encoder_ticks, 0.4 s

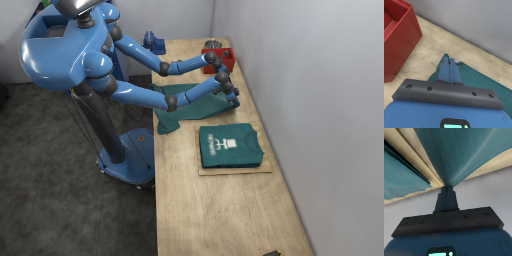R joints -8 49 70 -12 -88 19, 786 -161 1010, 54 -13 -83, 24 97 0, 3. L joints -14 46 73 -20 -82 -152, 787 122 1013, 63 20 -75, 30 -95 0, 4. Torso joints 621. Base. Camera 363 -1005 1991, 10 58 -81, 99 -13 3
1955,2602,2849,1911,1052,2268,3,1892,2572,2875,1817,1114,314,4,621,0,0,2048

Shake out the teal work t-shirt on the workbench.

1954,2601,2857,1909,1045,2268,5,1892,2570,2885,1816,1106,311,1,621,0,0,2048
